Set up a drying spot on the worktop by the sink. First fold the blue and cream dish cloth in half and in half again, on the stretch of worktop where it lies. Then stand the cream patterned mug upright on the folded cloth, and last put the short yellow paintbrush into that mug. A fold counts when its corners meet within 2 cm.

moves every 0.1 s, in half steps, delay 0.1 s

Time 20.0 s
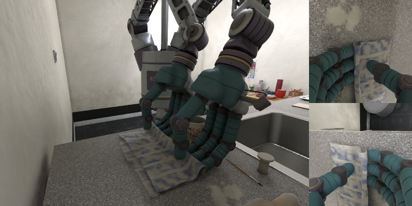C516 R501563389460589481581545538028t500471732i537527735m500527734r463527734e502407480 L526562345460589481419455462028t500529732i537473734m500473735r463473734e583411444

R497438516514502469500 L505444504512514468500t500503500i500497500m500497499r500497500
R478428516516506466500 L495438496510530464500t500509500i500492500m500492499r500492500
R461418517516510466500 L488436489507544461500t500514500i500486500m500486500r500486500
R445416526516512464500 L478438491507552461500t500513500i500487500m500487500r500487500
R437420535516512464500 L474444499507558461500t500509500
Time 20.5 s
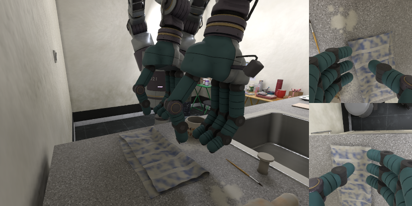C516 R499546393483598492590519539028t500471732i537527735m500527734r463527734e475392481 L527548344482598494404481478042t500536732i537466734m500466734r463466734e561403444

R437436541511510475500 L478462504503568473500m500496500
R443452546506508490500 L483478507499576489500
R447464557504508498500 L494488510500584497500
R439468563504510501500 L489488512500588500500e517516493
R431472567504510501500 L484490512500588500500
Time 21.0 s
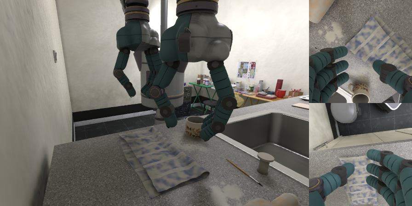C516 R484532404501600498595500532028t500471732i537527734m500527734r463527734e448379491 L523540344500600500410500543059t500545732i537457735m500458734r463458734e550406444

R431474570503508500500 L485492514500586500500
R431474570503508500500 L484492515500588500500
R431472570503508500500 L487492518500588500500
R434472569504508501500 L484494518500586500500
R432474571504510501500e472470544 L484494518500586500500
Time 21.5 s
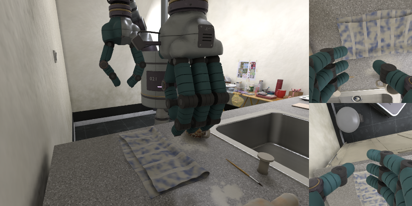C516 R466525422501600498597500524028t500471732i537527734m500527734r463527734e437366505 L519539348501600500474500596059t500545732i537457735m500458734r463457734e556405444

R431474570504510501500 L483496520502588501500
R432474568504508501500 L483498520502588501500
R435474565504508501500 L480498520500586500500
R441476560503508500500 L480500520500586500500e514518493
R451480550503506500500 L483498517500588500500e517520493
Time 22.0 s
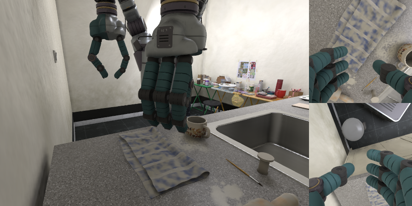C516 R448519440500600498599500516028t500471732i537527734m500527734r463527734e428355522 L515539352500600500555500584059t500545732i537457735m500458734r463457734e560405444

R461484541504506501500 L485500517500588500500
R467488535504506501500 L487500515500586500500
R468488533502506501500 L485500517499586502500
R467486535502506501500 L484500518499588502500
R468484536502506501500 L484500518500588500500
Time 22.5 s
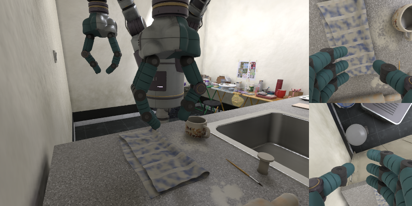C516 R438515451500600499599500510028t500471732i537527734m500527734r463527734e423351532 L510539356500600500599500514059t500545732i537457735m500458734r463457734e565407443

R467486535503506500500 L483500517500586500500
R467486532503506500500 L484502518500586500500e509526492
R469488532502506501500 L485502517500580500500e511524494
R474488530502504501500 L487500515499572502500e507520492
R479488524502504501500 L488498514499560502500e505518494
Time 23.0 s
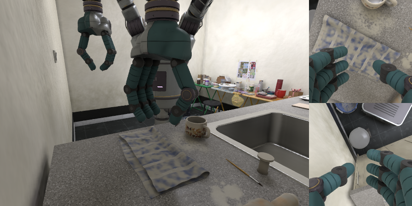C516 R429512460500600499600500505028t500471732i537527734m500527734r463527734e421348541 L506541360501600500577500436059t500545732i537457735m500457734r463457734e568410442

R483492522 L492502512500548500500
R487494515500502500500 L493500508500534500500
R491494511500502500500 L496498505500522500500
hold
L499496504500502500500
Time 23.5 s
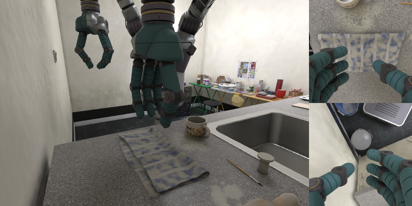C516 R425511464500600499600500502028t500471732i537527734m500527734r463527734e419346546 L504541362501600500543500410059t500545732i537457735m500457734r463457734e570412442

hold
L500496503
hold
hold
L497514500499498502500
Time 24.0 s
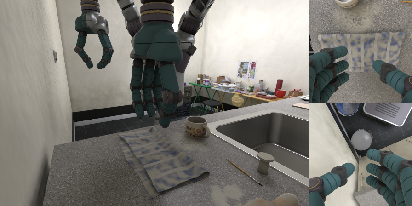C516 R424510464500600500600500502028t500471732i537527734m500527734r463527734e419346546 L503541362501600500542500409059t500545732i537457735m500457734r463457734e570412442

L494532498
L491552495500496500500
L488558492499494502500
L490560496499496502500
L494552498
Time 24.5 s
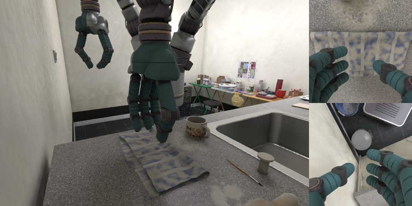C516 R424511464500600499600500502028t500471732i537527734m500527734r463527734e419346546 L501554360500600501546501411059t500545732i537457735m500458734r463457734e567419439

L497540500
L499530502497498500500
L500514503
hold
hold
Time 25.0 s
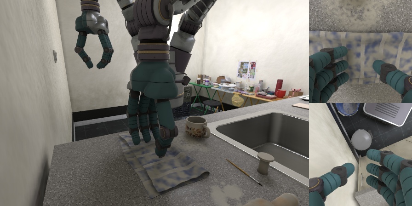C516 R424510464500600499600500502028t500471732i537527734m500527734r463527734e419346546 L500563360500600500546500411059t500545732i537457735m500457734r463457734e564426438

hold
L500498503
L500504503
L499512502500502500500
L499516502
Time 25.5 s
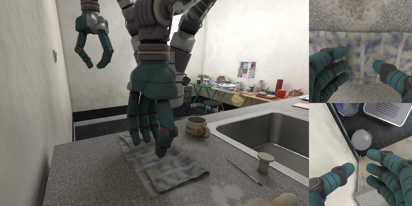C516 R424510464500600500600500502028t500471732i537527734m500527734r463527734e419346546 L500564360500600500546500411059t500545732i537457735m500457734r463457734e564426438

L500514503
L500510503
L500506503
hold
L500504503
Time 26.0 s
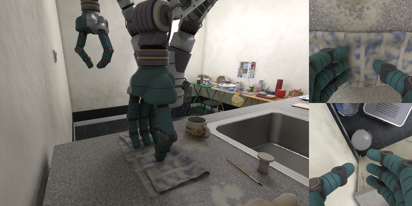C516 R425510464500600499600500502028t500471732i537527734m500527734r463527734e419346546 L500566360500600500546500411059t500545732i537458734m500458734r463458734e563428437

hold
L500502503
Lt500501500
hold
Li500499501r500499501
hold
Lt500498500i500502500m500502500r500502500
Lt500496500i500505500m500505500r500505500
Lr500505500
Lt500496500i500505500m500504500r500505500
Lt500496500i500504500m500504500r500505500
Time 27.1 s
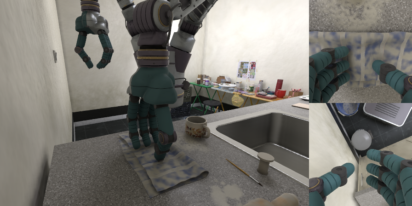C516 R424510464500600500600500502028t500471732i537527734m500527734r463527734e419346546 L500566360500600500546500411054t500543732i537461734m500461734r463461735e563428437

Lt500496500i500504500m500504500r500505500
Lt500496500i500504500m500504500r500505500
L502504504t500496500i500504500m500504500r500505500
Lt500496500i500504500m500504500r500505500
L502502504t500496500m500504500r500505500
